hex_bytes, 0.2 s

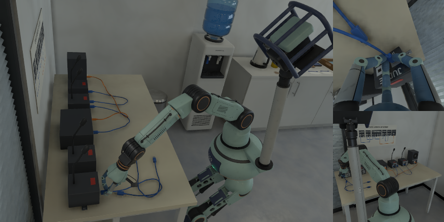R -123 1018 877, -40 91 -10, -73 -39 -57, 11, tips 0 -14 145, 15 9 146, -8 -4 141. Base. Camera 1821, 8 54 84, 99 -14 0

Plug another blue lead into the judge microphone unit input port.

7F382A815800800800E098008747A677F7B37668807BF773800800800
